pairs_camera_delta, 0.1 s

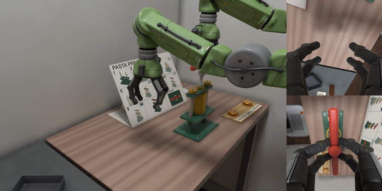R 228 -125 890, -2 92 40, -74 -28 61, 9, tips 18 -12 145, 18 13 146, -18 14 146, -18 -12 146. L 15 19 789, 0 92 38, 88 18 -44, 60, tips 19 38 146, 18 -38 147, -18 -37 146, -18 37 146. Base. Camera 522, 0 -92 -39

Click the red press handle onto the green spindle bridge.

R: position x=+1 y=-1 z=+1 grip=-9 thumb thumb_x=+0 thumb_y=+31 thumb_z=-20 index index_x=+0 index_y=-46 index_z=-35 middle middle_x=+0 middle_y=-46 middle_z=-35 ring ring_x=+0 ring_y=+44 ring_z=-33 | L: position x=+0 y=+0 z=+0 rotation rx=-0.1 ry=+0.0 rz=+0.0 grip=+1 thumb thumb_x=+0 thumb_y=+0 thumb_z=+0 index index_x=+0 index_y=+0 index_z=+0 middle middle_x=+0 middle_y=+0 middle_z=+0 ring ring_x=+0 ring_y=+1 ring_z=+0
